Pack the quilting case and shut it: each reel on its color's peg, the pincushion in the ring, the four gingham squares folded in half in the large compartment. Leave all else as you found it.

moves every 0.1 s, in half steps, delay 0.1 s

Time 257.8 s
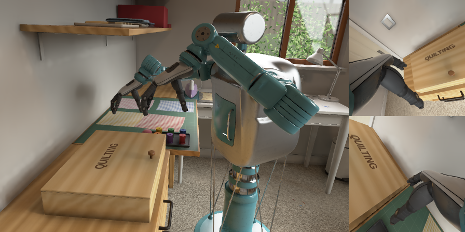C519 R455586519500600500404500472096t515488623i521606624m504606625e485561596 L499554427500600500596500528096t515512623i521394624m504394625e573541394

hold
Lm500502500
Li498500500m500519499
Li496500500m500544485
Li495500500m501555462
Lm502542456
Li498500500m502519468
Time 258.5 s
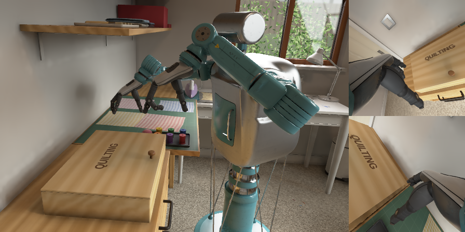C519 R455586519500600500404500472096t515488623i521606624m504606625e485561596 L499554427500600500596500528077t515512623i517395624m505446600e573541394

Lm501505486
Lm500502493
Li500501500m500500495
R501498502498500501500t500506501i500494501m500494500 L499502503500502500500t500494501i500506501
R501496502494500501500t500511501i500489501m500488500 L498506504498508501500t500489501i500511501
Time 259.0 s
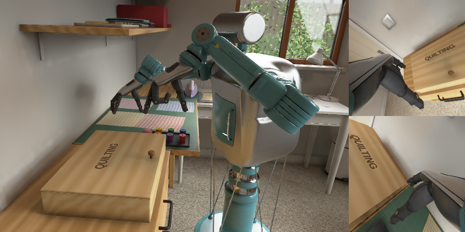C519 R455586519500600500404500472096t515488623i521605624m504606625e485561596 L499554427500600500596500528071t515512623i516396624m506457575e573541394

R502494503488498503500t500505501i500495501m500497500 L498510508497514502500t500488501i499515501
R504492507483496503500t500514502i500492501m500494500 L499514510497520502500t500487500i500514500
R503492510479498503500t500502500i500498500m500497500 L496518514498526504500t500488500i500511500
R503490510476498503500t500510501i500494501 L496522516498530504500t500494500i500505500
R506488510474496504500t501524499i499485501m500492500 L496524516495532503500
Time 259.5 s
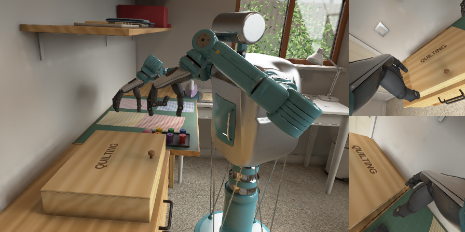C519 R456584521497599485405493471078t515502625i521594626m504596625e487563603 L498558430498600498599503511042t515493624i516416625m506456574e575543393

R506488510475496505500t500501500i500499500m500498500 L496524516495532503500t500492500i500508500m500500499
R504490511475496505500t500510500i500493500m500494500 L496522516496530505500t500497500i500501500m500500501
R505490509474496504500t499484499i501509498m500503500 L496522516496530505500t500494500i500506500m500500499
R505490509474496504500 L496524516495532503500t500501500i500497500m500500501
R503490510473496505500 L496524516495532503500
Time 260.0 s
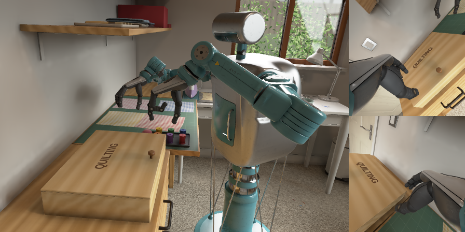C519 R457581522494593463406482470067t515508626i521589626m504592625e492568615 L497564434493600494598506481034t515488624i515421625m506456574e577546393

R504490511473498505500 L495522515496530505500
R506490510474498504500 L496522516496530505500
R505492509475496505500 L496524516497532502500
R503492510475496505500 L495524515497532502500
R503492510474496504500 L494524517496532505500
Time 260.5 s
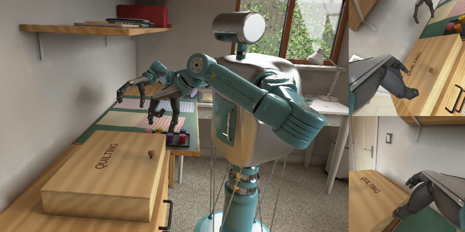C519 R459578524491581441409470473079t515499625i521594625m504594625e501572626 L495570439488599493588507453037t515489624i515418625m506456575e578549393

R503490510474496504500 L496522516496532505500
R505490509474496504500e531502533 L496522516495530503500
R505492509473496505500 L496522516495530503500
R503492510473498505500 L496524516495532503500
R503492510474498504500 L496524516496532505500
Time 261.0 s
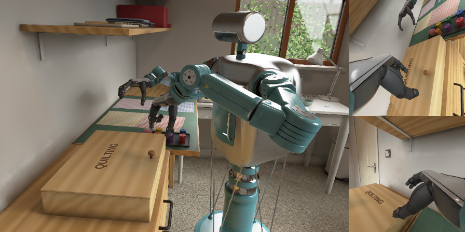C519 R460575526490564423411460478079t515499625i521594625m504594625e509573634 L494576443482598493570508429037t515489624i515418625m506456575e577552393

R502492508475496505500 L495524515496532505500e488506503
R502492508475496505500 L495522515495530503500
R502492508473498505500 L496522516495530503500
R504492507473498505500 L496524516495532503500
R504492507475496505500 L496524516496532505500
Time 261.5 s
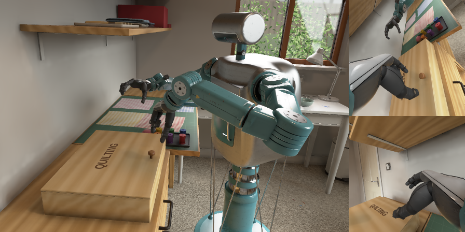C519 R461572528490543410413452487079t515499625i521594625m504594625e517579637 L493583447476597494546506412037t515489624i515418625m506456575e573555394

R504492507475496505500 L495522515496532505500
R504492507474496504500 L495522515495530503500
R504492507474496504500 L496522516495530503500
R504492507473498505500 L496524516495532503500
R504494507473498505500 L495524515495532503500
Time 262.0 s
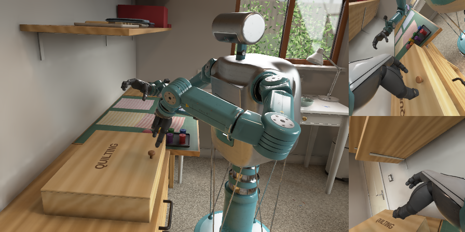C519 R462568529492520402416446495079t515499625i521594625m504594625e524590635 L491589452472596498518503402037t515489624i515418625m506456575e568559396

R503494505477496504500 L496522514497528502500
R502494503481498504500 L497518511497524502500
R502496503485498502500 L498512508497518502500
R501496502489498502500 L499508505498512501500
R501498502494500501500 L498506504
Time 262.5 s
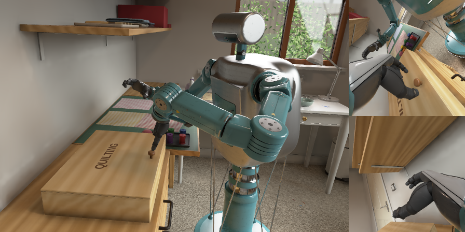C519 R463566531494502400418443504079t515499625i521594625m504594625e529599630 L490593455469595502496500400037t515489624i515418625m506456575e562562399

hold
R500500500
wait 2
L500502500
L498506501
L496514500
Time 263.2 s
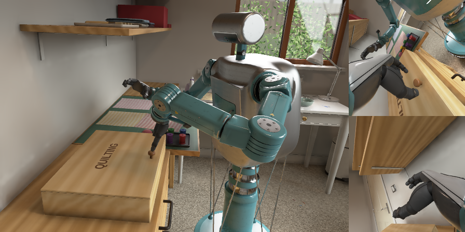C519 R463566531494500400418443505079t515499625i521594625m504594625e530600629 L490594455469595502494500400037t515489624i515418625m506456575e561563399

L493522500
L493528500
L491530501e498504504
L491528501
L494524501
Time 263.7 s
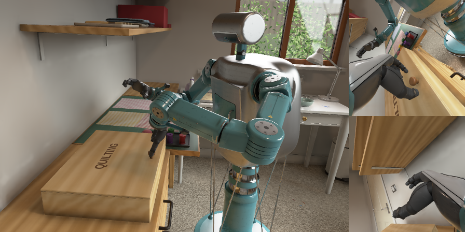C519 R463566531494500400418443505079t515499625i521594625m504594625e530600629 L488600455470595502494500400037t515489624i515418625m506456575e561564400

L496520500
L496512500
hold
L500502500
hold
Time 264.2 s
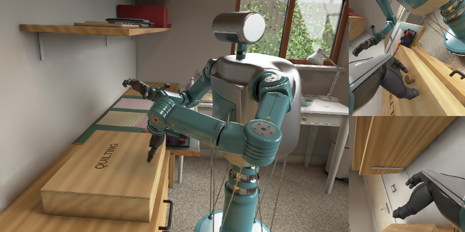C519 R463566531494500400418443505079t515499625i521594625m504594625e530600629 L487605456469595502494500400037t515489624i515418625m506456575e560566401

hold
Lt500499500i500501500
Lt500495500i500505500
hold
Lt500495500i500505500
Lt500496500i500505500
Lt500496500i500505500
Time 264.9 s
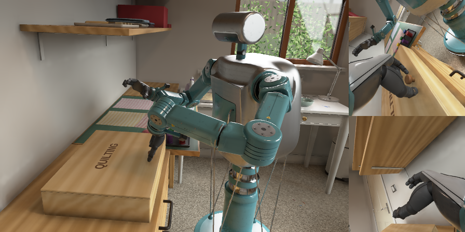C519 R463566531494500400418443505079t515499625i521594625m504594625e530600629 L487605456469595502494500400030t515484624i515423625m506456575e560566401

Lt500496500i500505500
Lt500496500i500505500
Lt500496500i500505500
Lt500496500i500505500
Lt499496500i499505500
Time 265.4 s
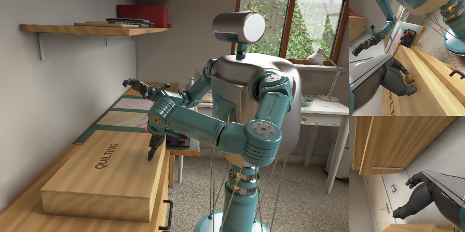C519 R463566531494500400418443505079t515499625i521594625m504594625e530600629 L487605456469595502495500400020t516479625i516430625m506456575e560566401

Lt499495500i499505500
Lt500495500i500505500
Lt500495500i500506500
Lt500495500i501506500
Lt500495500i501506500
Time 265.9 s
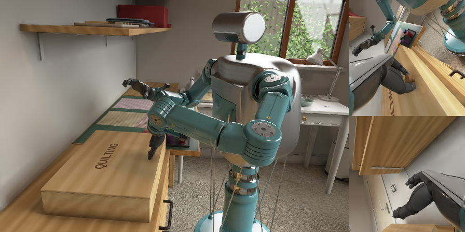C519 R463566531494500400418443505079t515499625i521594625m504594625e530600629 L487605456469595502495500400010t515472625i515438626m506456575e560566401

Lt500496499i501505499m500500499
Lt501489497i502512496m500500497
Lt502482494i503518493
Lt502481493i503519492m500500497
Lt502480493i503520492m500500497
Lm500500497
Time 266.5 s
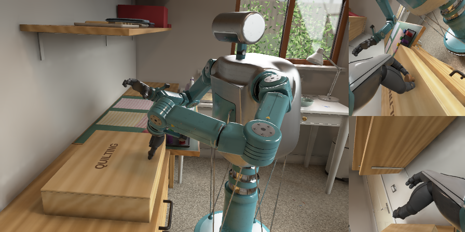C519 R463566531494500400418443505079t515499625i521594625m504594625e530600629 L487605456469595502495500400005t515469624i516441625m506456572e560566401

Lt502482494i503518493m500500497
Lm500500497
L502494499
L500490500m500500497
L500482500
L498476501m500500497
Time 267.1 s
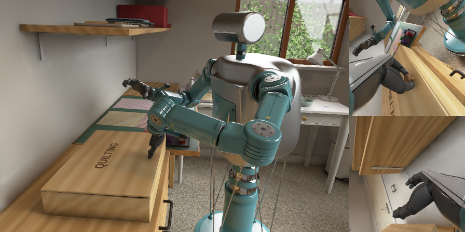C519 R463566531494500400418443505079t515499625i521594625m504594625e530600629 L487604456469595502494500400004t515468624i516442625m506456567e560566401

L497470499
L496466500
L496466500m500499498
L494466501
L494470501
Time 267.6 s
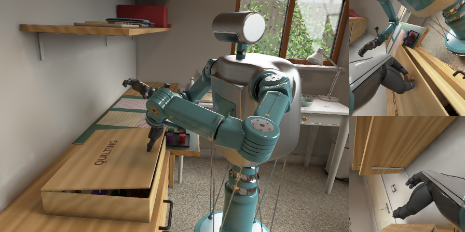C519 R463566531494500400418443505079t515499625i521594625m504594625e530600629 L486597456469595502494500400004t515468624i516442625m506456564e558563401

L496474500
L496480500
L497484499
hold
L500496500
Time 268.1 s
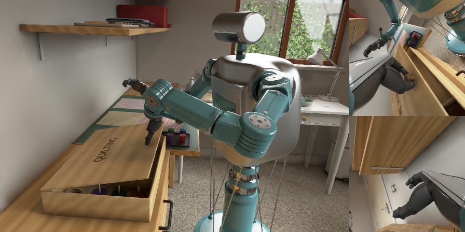C519 R463566531494500400418443505079t515499625i521594625m504594625e530600629 L484591456469595502495500400004t515468623i516443625m506455563e556561402

hold
hold
R502500499 L498490501
R502498496 L496482500
R503498494 L491472501499500498500
R502500492 L488464500
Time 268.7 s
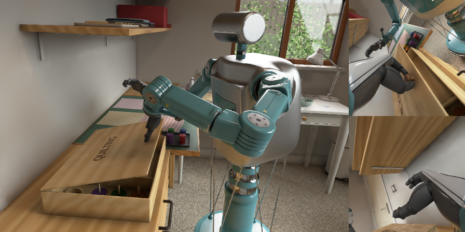C519 R463566530494500400418443505079t515499625i521594625m504594625e530600629 L483589456470595502494500400004t515468623i516443625m506455563e555560402

R503500489501500502500 L484456500501500497500
R503500489 L480452502501500497500
R505500488 L478450502499500498500
R505500488499500503500 L476450503499500498500e470464516
R506498490 L473452502500500496500e468468521
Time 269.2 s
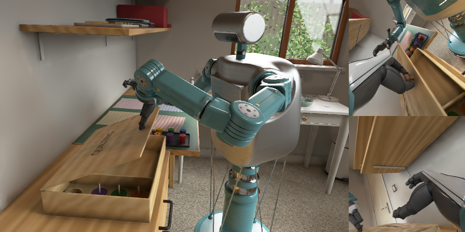C519 R464566527494500400419442505079t515499625i521594625m504594625e530602627 L478577456472596501494500400003t516467623i516444624m506455562e548555406

R506498490 L473452502t503483494i503515494e468470524
R505498488 L472454503501500497500
R505498488 L472456503
R506498490501500502500 L470456504499500498500
R506498490 L467458503498500497500
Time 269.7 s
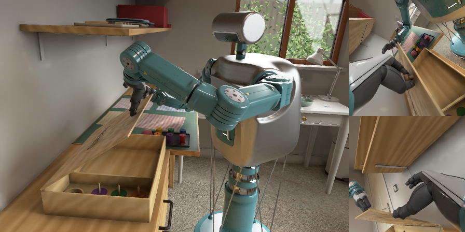C519 R465565524494500400419441505079t515499625i521594625m504594625e529604624 L470565456475597502494501400000t517465623i517445624m506455562e540547412

R504500491 L472464503
R503500494498500501500 L476472503499500498500t500486496
R502498496 L485480502
R502500496 L489486502
R502500499
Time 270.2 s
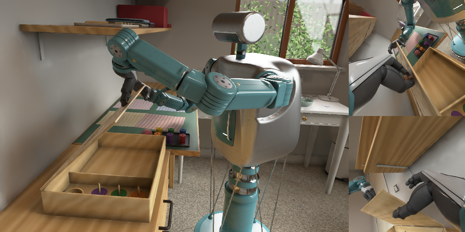C519 R465565522494500400420440505079t515499625i521594625m504594625e529605621 L463558457477597502494500400000t518464623i518445624m506455562e532540421

hold
hold
hold
R500498493501500502500t500504500i500493500m500495500
R499498487t500510500i500487500m500489500
R497498479t500510500i500487500m500488500
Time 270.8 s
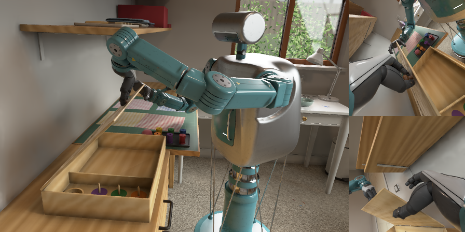C519 R465565521494500400420440505074t515501625i521590625m504592625e529605621 L463558457477597501494500400000t518464623i518445624m506455562e532540421

R497498472499500503500t500510500i500488500m500488500
R496498465t500509500i500495500m500495500 L501496502
R497498463499498503500t500508500i500496500m500495500
R496498465502500503500t501502500i500497500
R498498473t501515497i499487498m500492498
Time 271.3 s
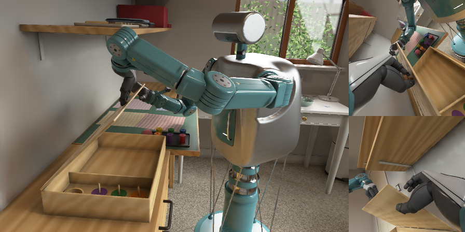C519 R464565512494500400422438505047t515516625i521577625m504578625e525608613 L463558457477597501494500400000t518464623i518445624m506455562e532539422

R499498482t500502500i499500500m500498500
R500500488t501512498i500495499m500496499
R499498494t500495501i500506501m500502501
R500498500498500501500
Ri500505501
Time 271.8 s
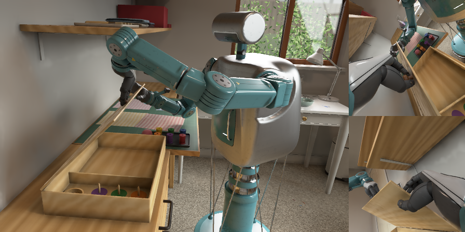C519 R463565508494500400422437505035t516523624i521572625m504574625e523609609 L463558457477597501494500400000t518464623i518445624m506455562e532539422

hold
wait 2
Rt500507500i500494500m500494500
Rt500513500i500488500m500489500
Ri500487500m500488500
Rt500505499i500497499m500498499
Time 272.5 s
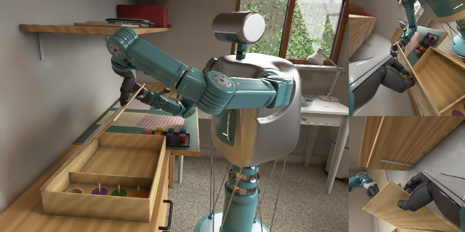C519 R464565508494500400422437505026t515526625i521568626m504568626e523609609 L463558457477597501494500400000t518464623i518446624m506455562e532539422

Rt500501500i500498500m500498500
Rt500501500i500497500m500499500
Rt500509498i500491498m500495499
Rt500501500i500498500m500498500
Rt500504499i500498499m500499499
Rt501508498i500496499m500498499
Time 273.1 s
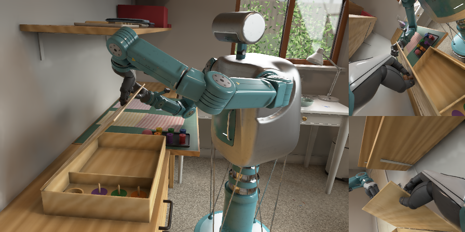C519 R464565508494500400422437505013t515533624i521560625m504562625e523609609 L463558457477597502494500400000t518464623i518446624m506455562e532539422

Rt500499501i500502501m500500501
Rt500497501i500503501m500500501
R500498500t499496501
hold
hold
L501500502t500493498i500507497
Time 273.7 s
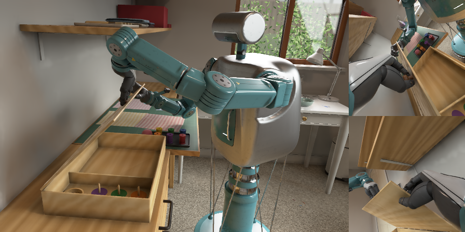C519 R464564508494500400422437505015t515531625i521562625m504562625e523609609 L463558457477597502494500400000t517464623i517446624m506455562e532539422

Lt500499500i500501500
Lt500501500i500499500
Lt500502500i500498500
L500500500499500498500t500502500i500498500
Lt500502500i500497500
Lt499510500i499488500m500501504
Lt498518501i499482501
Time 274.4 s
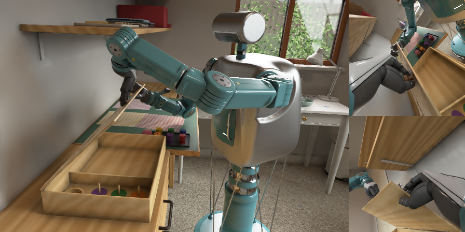C519 R464564508494500400422437505015t515531625i521562625m504562625e523609609 L463558457478597501494500400004t518467623i517442624m506455562e532539422

Rt500501500 Lt497523500i498482501m500501508
Lt498512501m500501507
Rt501503499 L500500500t499503500m500500506
Rt501504499 Lm500500504
Li500499500
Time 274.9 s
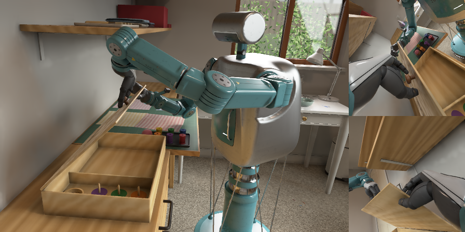C519 R464565508494500400422437505018t515529625i521562625m504562625e523609609 L463558457478597501494500400033t515488624i515422625m506457572e531539422

Rt501505499
hold
Rt501505499
Rt501505499
L503496501
L509488499
L515476498
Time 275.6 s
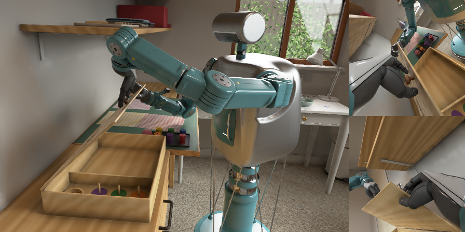C519 R464565508494500400422437505015t515532624i521562625m504562625e523609609 L464557457478597501494500400032t515486624i515421625m506456574e532539422

L522466498
L531462498
L541464495500496500500
L549472492503492501500e535496461
L556486488504490500500e546504452
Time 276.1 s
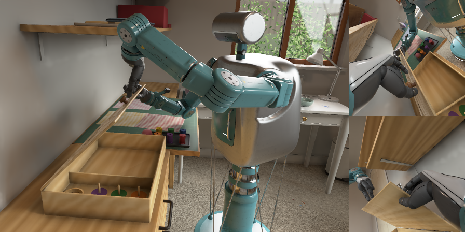C519 R464565508494500400422437505015t515532624i521562625m504562625e523609609 L472548456477597501496500400032t515486624i515421625m506456574e535537418

R496496500501500497500 L553498487503488498500
R491492501500500496500 L540504488502484496500
R482484501499500491500 L526508489503482494500
R472476503501500486500 L516510491503480494500
R462472502501500481500 L510512489503478494500
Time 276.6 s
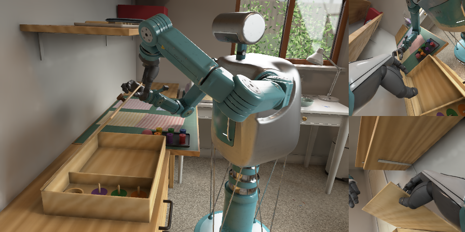C519 R461562508494500400419441505015t515532624i521562625m504562625e521608609 L483549453480598500511502401032t515486624i515421625m506456574e546539407

R455470503498500478500 L508512490502478492500
R451470503498500478500e459466501 L507512489502480492500
R449470504498502478500e457462502 L507510491503480494500
R448474503500502477500e460462498 L508510490503478494500
R448476503500500477500e461462497 L508512490502478492500
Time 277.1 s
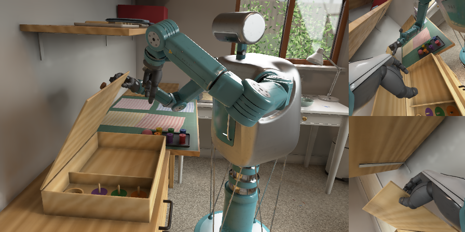C519 R449554509494500400409459505014t516532624i521562625m504562625e510600609 L485552450486599499531503405032t515486624i515421625m506456574e551541404

R446480504498500478500e464460498 L507512489502478492500
R445484502498500478500t500502499 L508512490503480494500
R444484503500502477500 L508510490501480495500
R444486503500502477500 L508510490501478495500
R444490503500500477500t499500500 L507510489503478494500
